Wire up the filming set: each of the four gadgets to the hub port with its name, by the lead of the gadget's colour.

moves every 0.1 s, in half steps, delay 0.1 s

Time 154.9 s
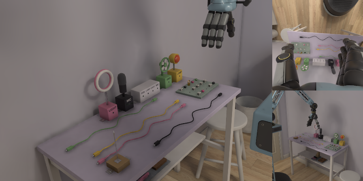C523 R584569519500600500433500425152t500408676i530590678m500590678r470590678e616425437

hold
Ri500503499r500503499
Ri500513494r500513494
Ri500520490r500520490
Ri500528483r500528483
Ri500521485r500521485
Ri500511491r500511491
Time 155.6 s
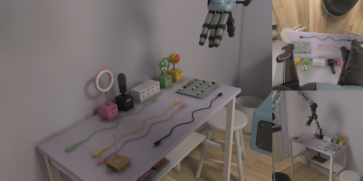C523 R584569519500600500433500425152t500407676i530619662m500590678r470619662e616425437

Ri500505496r500505496
hold
Ri500507494r500507494
R490504496500498500500t500504500m500497500
R476510493500496502500t500507500m500493500
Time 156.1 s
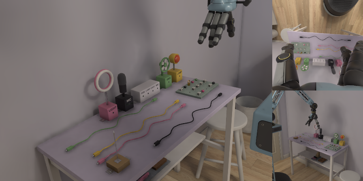C523 R583569519500600500434500425152t500408676i530624658m500589678r470624658e616425437

R456520485500492504500t500510500m500490500
R435530478500486504500t500510499m500490499
R419534472500484504500t500510499m500490499
R415536470500484506500t500508500m500490500
R415536472500484506500t500507500m500490500
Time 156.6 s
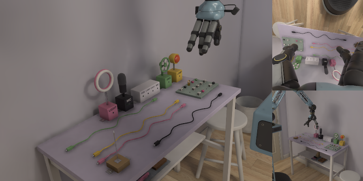C523 R566577514496600500443498418126t500423676i530625657m500573678r470625657e611428442

R417536472500482506500t500506500m500489500
R417538472500482506500t500507500m500489500
R417538470500484506500t500507500m500489500
R417536470500484508500t500508499m500489500
R415536472500482508500t500508500m500489500
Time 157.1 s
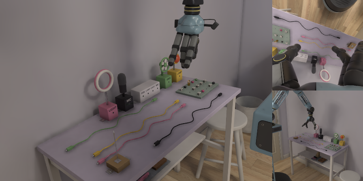C523 R543587506491600499457495410100t500433676i530625657m500556678r470625657e603433450

R417536472498482506500t500509500m500488497
R417538472500484506500t500509500m500488492
R417538472500484506500t500509500m500489488
R417536472500484506500t500509500m500490486
R415536472500484508500t500509500m500490490
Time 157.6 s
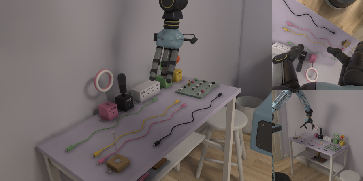C523 R520597499487599497472493404069t500445676i530625657m500537666r470625657e592441458

R417536472500484508500t500510495m500490494
R417536472500484506500t500511490m500491498
R417536472500484506500t500511486
R417538470500482506500t500510486
R417536472500482508500t500510490
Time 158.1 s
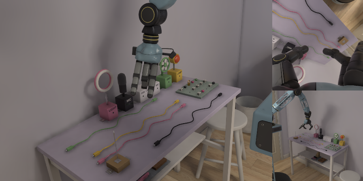C523 R498607492482598494488492401040t500462663i530625657m500525660r470625657e579451466

R417536472500484508500t500508495
R417536474500484506500t500507499
R417538472500484506500t500505501
R417538470500484506500t500503499i500498501m500491496r500498501
R417536472500484508500t500502500i500499500m500500501r500499500
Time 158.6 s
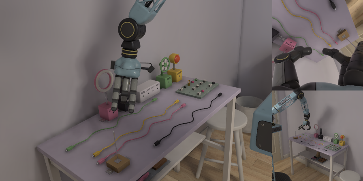C523 R475617485479597490504491400028t500472657i530624658m500523659r470624658e565464471

R417536472500484508500t500503499i500499500m500496499r500499500
R417536472500484506500t500501501i500502498m500504502r500502498
R417536472500484506500i500502499r500502499
R417536472500484508500
R417536472500484508500
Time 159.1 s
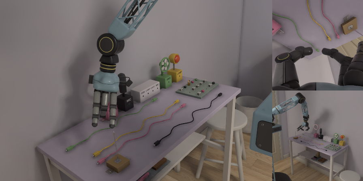C523 R452627477475596486520491402027t500473658i530626656m500524660r470626656e551480474

R417536472502482508500
R417538472502484506500
R417538472500484506500
R417536472500484508500
R425538476500484508500
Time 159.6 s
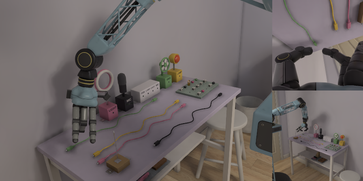C523 R429637470473594482536493407028t500473658i530625657m500524660r470625657e538498473

R437540480500484506500
R458538487500486506500
R480530495500490506500
R496518498
hold
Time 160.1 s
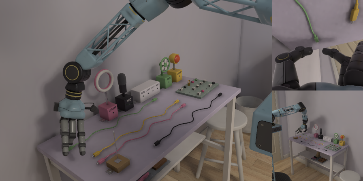C523 R420646467471593479546494411028t500473658i530625657m500524660r470625657e532512473

hold
hold
hold
hold
R504510504500498500500
R508522508500496500500
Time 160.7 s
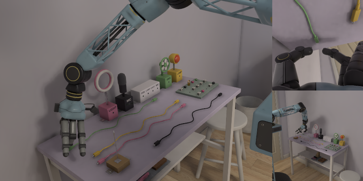C523 R420647467471593479546495412028t500473658i530625657m500524660r470625657e532512473

R508532510500496500500
R508534508500496500500
R506534504
R502528502
R500520500
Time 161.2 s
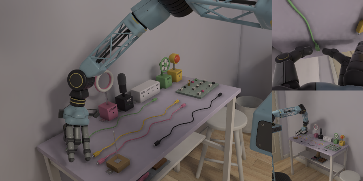C523 R421655469471593478549494413028t500473658i530625657m500524660r470625657e532520475

R500514498
R500508500
hold
R502506498500500500500
Rt500498502
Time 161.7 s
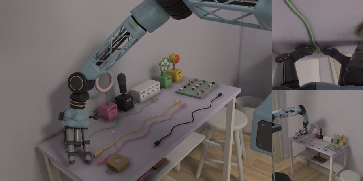C523 R421656469471593479549495413027t500474656i530625657m500524660r470625657e532520474

Ri500502498
Rt500500502i500499500m500498500
Rt500504501m500495500
hold
Rt500504501i500501499m500495500
Rt500503501m500495500
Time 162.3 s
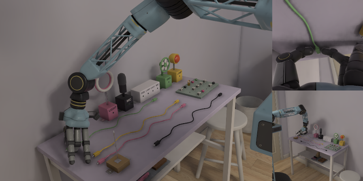C523 R421656469471593479549495413020t500477657i530623658m500520660r470625657e532520475

Rm500495500
Rt500503501m500495500
Rt500503501m500495500
Rt500504501m500495500
Rt500502499m500494497r500499501
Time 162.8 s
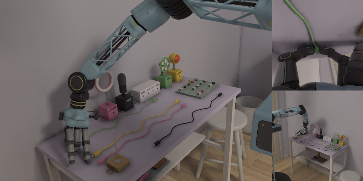C523 R421656469471593479549495413011t500480658i530623659m500514661r470625657e532520475

Rt500509495i500498501m500483489r500496503
Rt500516489i500495505m500473479r500493506
Rt500518489i500491507m500471478r500493506
Rt500519489i500489508m500470478r500492506
Rt500519490i500492506r500492506
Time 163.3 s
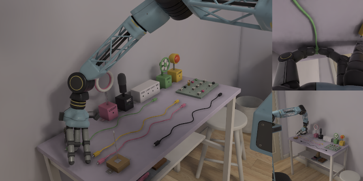C523 R422656469472593478549494413006t500482656i530622660m500511659r470618663e532521475

Rr500492506
Rt500519489i500492506r500492505
hold
hold
Rr500494503
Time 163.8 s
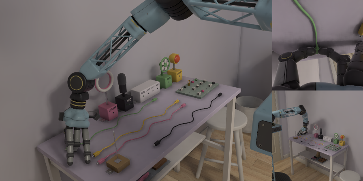C523 R422656469472593477549493413005t500483656i530621660m500511660r470605671e532521475

Rm500469477r500493504
hold
Rr500495502
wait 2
R500500500r500498501
R500492500
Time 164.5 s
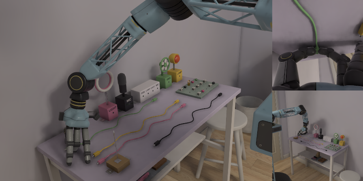C523 R422656469472593477549493413005t500483656i530620660m500511660r470597675e532521475

R504470496502504502500
R510446488500510502500i500492506
R519418475496516502500t500517490i500492505m500471478r500499500
R527400467492522502500t500514493i500492505m500475483r500496502
R531390461490526500500t500512494i500492505m500479486
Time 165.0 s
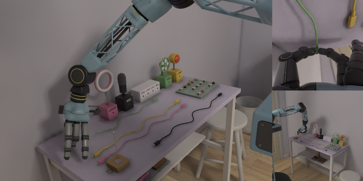C523 R424643465469593479541493409005t500483656i530609669m500511660r470594676e537503474

R533386459488528500500t500514492i500492505m500476483r500499500
R533386459488528500500t500516491i500492505m500473481r500501499
R535386461488528500500t500518490i500493503m500471478r500502499
R535386463488530500500t500519489i500496502m500469476
R535386461488530500500i500498501
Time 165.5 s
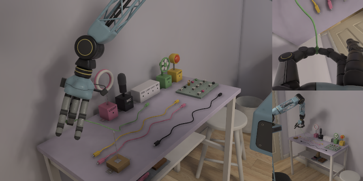C523 R433613455462590480515484402005t500483657i530597675m500511660r470593677e549471467

R535386463486530500500i500497501r500501500e551396453
R535390465486532500500e555402449
R533396469486536500500
R533410479484538500500
R540442511484538500500
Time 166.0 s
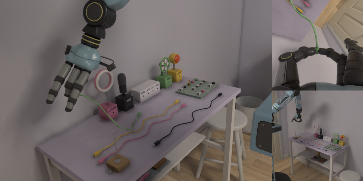C523 R442583446454587483483473405005t500483657i530594677m500511660r470595677e563445453

R549476549486536500500
R558500580488528500500
R565512596492520500500
R569518604494516502500t500517490m500471478r500499500
R569522604494512502500t500514492i500497501m500475482r500497501
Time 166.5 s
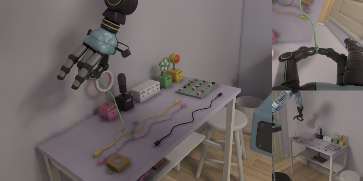C523 R457579462449585488459464416005t500483657i530594677m500511660r470595677e580444459

R567522606496510500500t500511495i500493503m500479487r500495502
R567522606496510500500t500507497i500495502m500484491r500495502
R567522604496510500500i500499500r500499500
R569524602498508500500t500508496i500503499m500484490r500502499
R567526602498508500500i500504498r500504498e551534533
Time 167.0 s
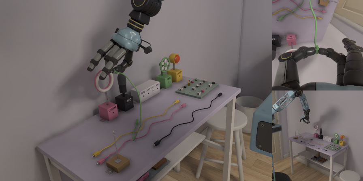C523 R476585491448584489452460422006t500482657i530589678m500511660r470590678e599454471

R565528602498508500500
R563532600498508500500
R563538600498506500500i500502499r500501500
R559544596500506500500
R556550591500506500500
